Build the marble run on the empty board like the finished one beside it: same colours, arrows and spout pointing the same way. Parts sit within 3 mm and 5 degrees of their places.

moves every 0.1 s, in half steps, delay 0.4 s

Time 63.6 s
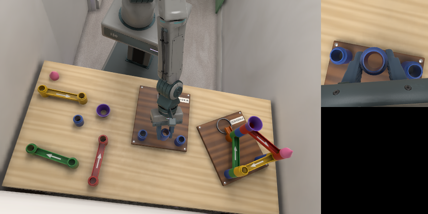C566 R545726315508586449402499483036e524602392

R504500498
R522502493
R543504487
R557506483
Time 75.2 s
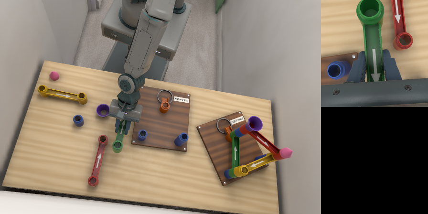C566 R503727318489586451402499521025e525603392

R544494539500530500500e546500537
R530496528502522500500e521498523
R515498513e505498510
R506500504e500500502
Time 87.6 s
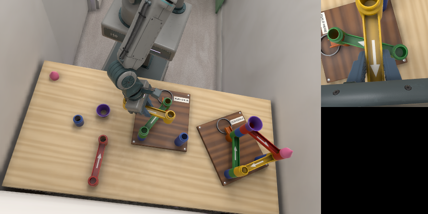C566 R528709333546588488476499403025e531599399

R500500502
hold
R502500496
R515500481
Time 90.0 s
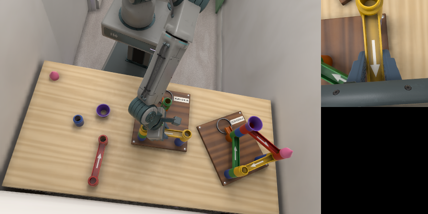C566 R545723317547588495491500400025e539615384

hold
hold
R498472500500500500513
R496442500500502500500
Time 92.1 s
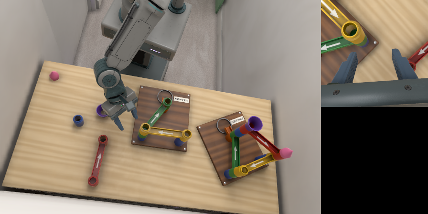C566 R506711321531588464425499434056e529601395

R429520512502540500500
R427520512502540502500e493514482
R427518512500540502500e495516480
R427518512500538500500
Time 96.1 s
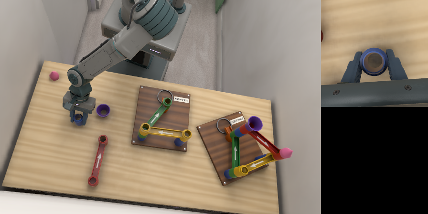C566 R458744330490588454402499520037e519625371

R609472519500494500500e548456569
R611472525e544458571
R608474531500496498500e538460574
R606474536500494498500
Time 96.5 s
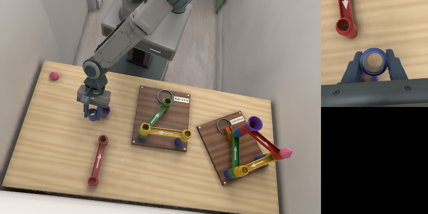C566 R475731331491588453401499517037e530610385

R604476540500494500500
R604476544500494500500
R603478548
R599478552502496500500
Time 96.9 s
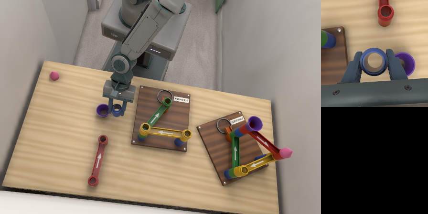C566 R498725336493588452401499514037e539601400

R597478554502494500500
R595478556
R591478556500496500500
R573482546500496500500
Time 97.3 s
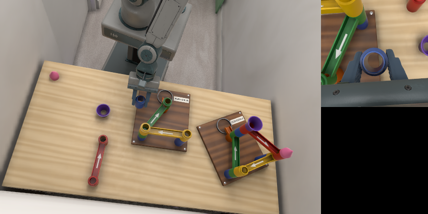C566 R520720345494588452400499510037e544594416

R552488533
R527494516
hold
hold
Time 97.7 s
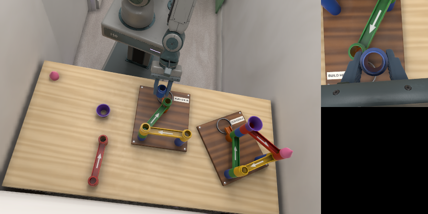C566 R540715356496588452400499507037e545590433

R500500500
R500500498
R499504478
R497506456
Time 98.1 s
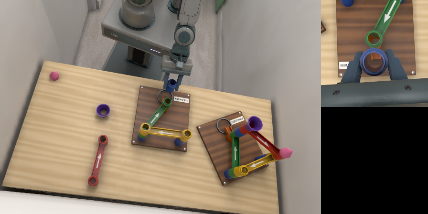C566 R548713360496588452400499506037e545589438

R497512448
R497516456
R498520472
R499522484
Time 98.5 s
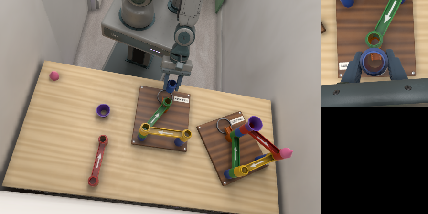C566 R548714359496588452400499506037e545589436

R500520494
R500518498
R500514500
R500512502
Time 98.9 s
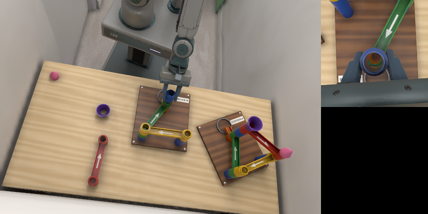C566 R547717350496588453400499506037e547592427

R500510502
R500510500
R500506500
hold
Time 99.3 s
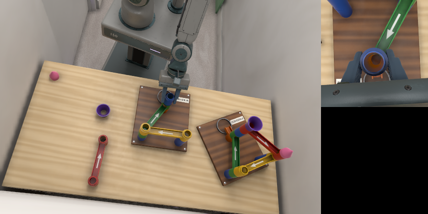C566 R547721349496588452400499506037e553595425

hold
R500504500502500500519
hold
hold
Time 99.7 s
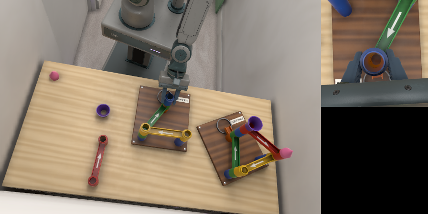C566 R547723349497588452400499506037e555596424

hold
hold
hold
R500474500498500500487
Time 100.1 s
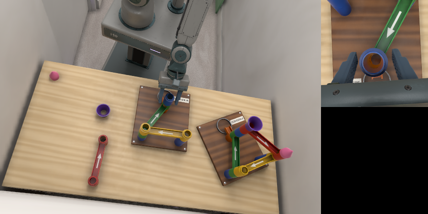C566 R547723349496588453400499506056e554596423

R500444500
R498416500
R496400496500498500500
R493392488502490500500
R489398481502484500500
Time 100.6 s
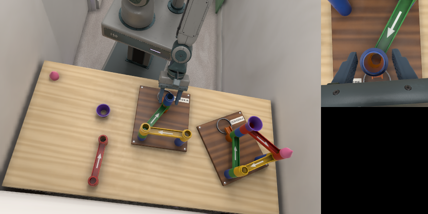C566 R547722349496588453400499506051e552595424

R489434479502484500500
R493474482502486500500
R495494484502488500500
R493496484502488500500
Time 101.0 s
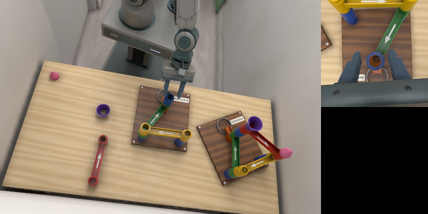C566 R547702348498588453400499503043e526585431

R493496486502488500500
R493498486502488500500
R493498486502488502500
R489500483502488502500
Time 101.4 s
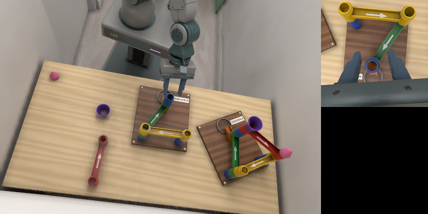C566 R545693344503589454400499493043e519583434

R491504483502486500500
R489508481502486500500
R489508481502486500500
R491508479502482500500
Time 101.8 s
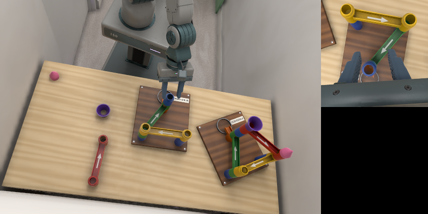C566 R543692341506590456401499484043e517583432

R486512469504476502500
R478518459506468502500e432524438
R477520453506462502500e414534429
R473518452506462502500e406542430
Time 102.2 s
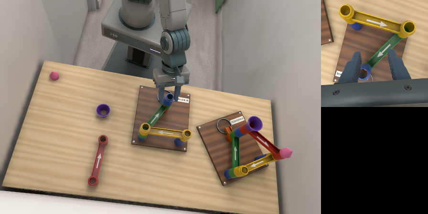C566 R541694338510590459403499474043e512584426

R475518454504462502500e406552432
R477520453504462502500e406562434
R475520452504462502500e408572434
R473520452506462504500e421574439
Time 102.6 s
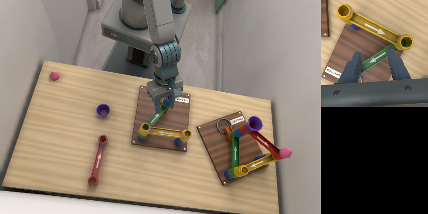C566 R538697330517592465411499454043e498589415

R473520452504462504500
R475520452504462504500
R475518454504462506500
R475518456504462506500
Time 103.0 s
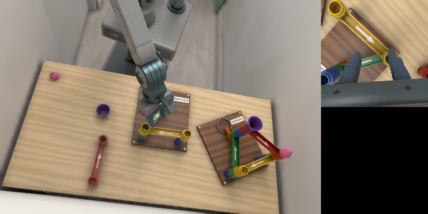C566 R532701320524593474427500431043e479601401

R474520458502462506500
R472520460502462506500
R470518464502462506500
R472518468502462506500
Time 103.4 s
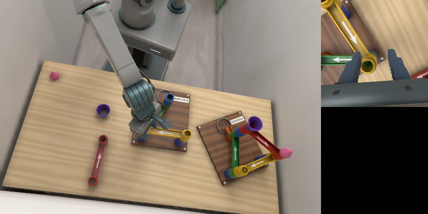C566 R526705310527595484449500414043e469616390

R472518472500462506500
R471518476500462506500
R471518480500462506500
R471520482500462508500
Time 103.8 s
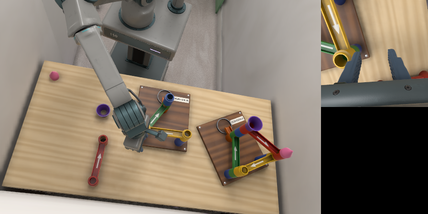C566 R521709302526596493475500403043e466628382

R469520486500464508500
R469518490500462506500
R468518494498462506500
R468518496498462506500
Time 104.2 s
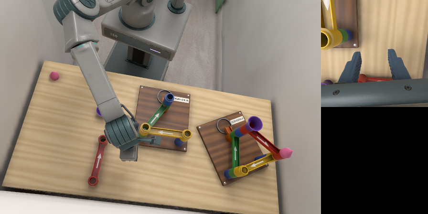C566 R515713297523597500502500400043e466637376

R468518496498462508500
R470518498498462506500
R470520498498462506500
R468518498496462506500
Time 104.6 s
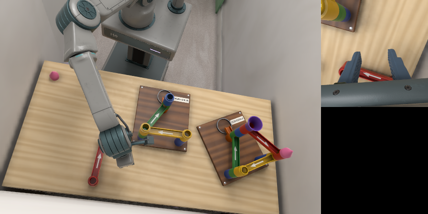C566 R508717295518598505529500404043e467643373

R468518498496462506500
R468518498496462506500
R468518496496462506500
R470518496496462504500
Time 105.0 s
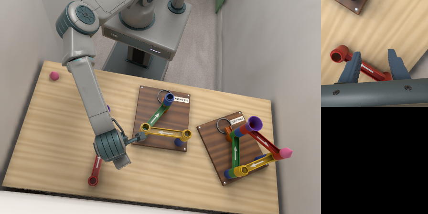C566 R502721295512599508554500416043e466646372

R470518496496462504500
R470518496496462504500
R470518496494462504500
R468518496494462504500
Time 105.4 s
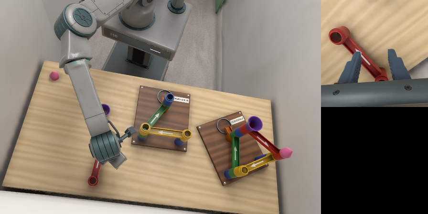C566 R495725294506600507575500434043e464649372

R470518496494464502500
R472518496496464502500
R478514499496470502500
R484510499496480502500
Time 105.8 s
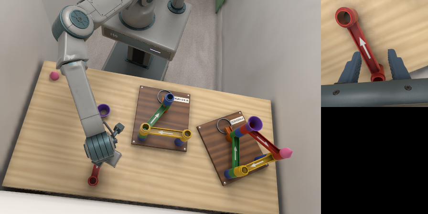C566 R489729293502600505591500458043e461651373

R490504499498490500500
hold
hold
hold
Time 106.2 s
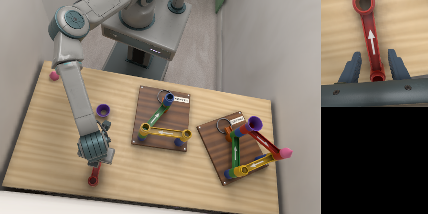C566 R483732293500600502598500482043e458654374

R502522500
R502544502500500502500
R502566502
R500570500
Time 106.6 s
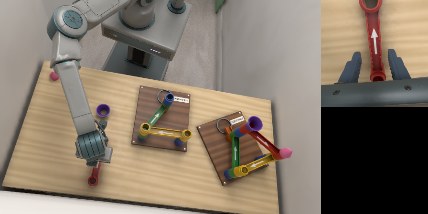C566 R482733293500600501599500486043e457654375

R500564498
R500548500
R500524500
R500508500
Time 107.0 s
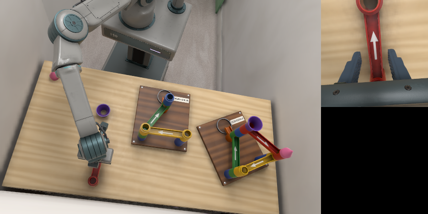C566 R482741293500600501599501486043e457658374

R500500500
hold
hold
hold
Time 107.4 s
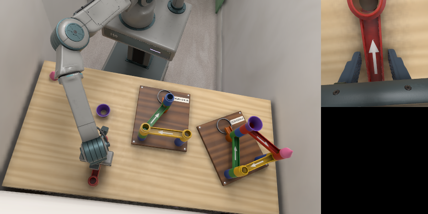C566 R482751293500600501599501486043e458664372

R500500500500500500477
hold
hold
hold
R500500500500500500492
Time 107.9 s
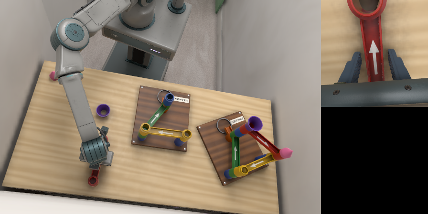C566 R482751293499600501599501486043e458664372

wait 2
R506476498500506500490
R512454495500512500500
R523442491500522500500
R529452488500532498500
R533460486498538500500
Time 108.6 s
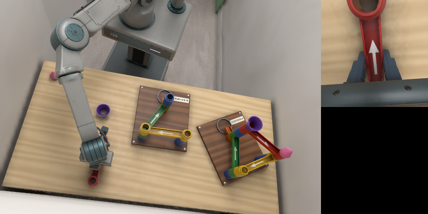C566 R482751293500600501599501486025e458664372

R533468486498538500500
R533472484500538500500
R533476484500538498500
R535476486500538500500
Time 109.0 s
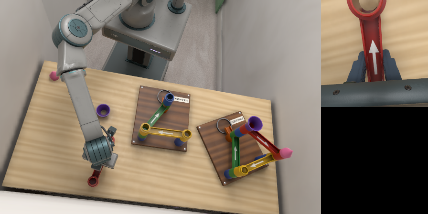C566 R487741291500600501595500468025e460658372

R533474486500538500500
R533474484500538500500
R533476484498538500500
R533476486498538500500
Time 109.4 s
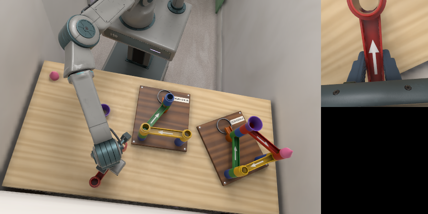C566 R494735287500600500582500443025e466655369

R533474488500538500500
R533474488500536500500
R533474490500536500500
R532474496498538500500
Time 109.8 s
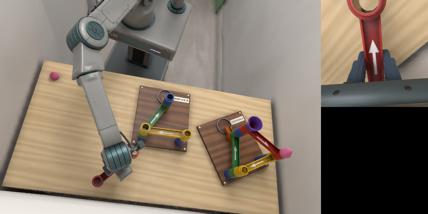C566 R501730284500600500563500423025e473653366

R532476500500538500500
R534476506500538500500
R534476508500538500500
R533474514500538500500
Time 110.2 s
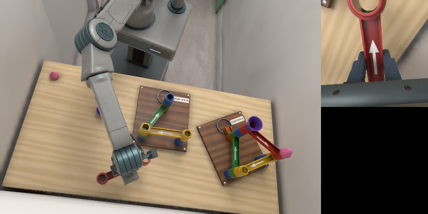C566 R507725282500600500540500409025e479651364

R533476518500538498500
R531476522500538498500
R531476526500538500500
R532474530500538500500
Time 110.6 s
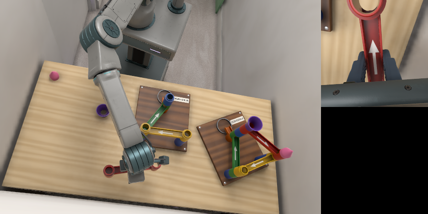C566 R514720283499600500514500401025e483647364

R532476534500538500500
R530476538500538500500
R532476542500538498500
R531474544500538498500
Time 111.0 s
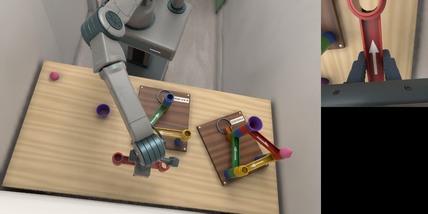C566 R521715288499600500486500401025e485641366

R532474542500538500500
R532476542500538500500e517454523
R534476542500536500500
R532476542500538500500
